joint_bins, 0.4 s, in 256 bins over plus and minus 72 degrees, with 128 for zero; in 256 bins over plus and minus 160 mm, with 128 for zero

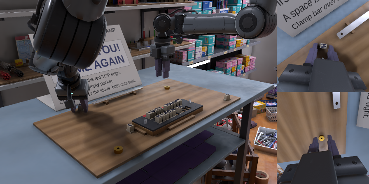R joints 2 -2 4 90 -42 -93 -51, 430 -207 877, 0 0 -100, 100 -3 0, 28. L joints 10 23 -26 78 -41 -35 21, 488 160 827, 34 -36 -87, -73 -69 0, 32. Torso joints 595. Base. Camera -245 574 1177, 68 -65 -34, -70 -72 -3

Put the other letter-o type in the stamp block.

128 128 128 128 128 128 128 76 126 130 130 134 124 126 132 87 128 128 128 128
